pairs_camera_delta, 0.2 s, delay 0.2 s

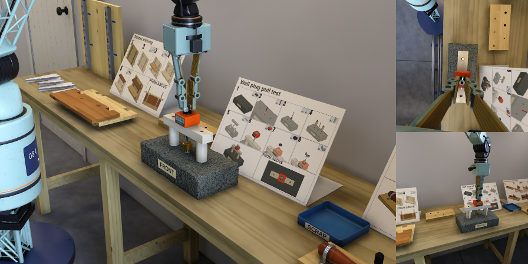R -33 -91 1540, 0 92 40, 85 -21 49, 17. Base. Camera 766, 1 -92 -39

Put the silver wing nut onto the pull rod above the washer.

position x=+0 y=+2 z=+1 rotation rx=-0.2 ry=+35.4 rz=+15.2 grip=-16 | base forward=+0 left=+0 turn_left=+0.0
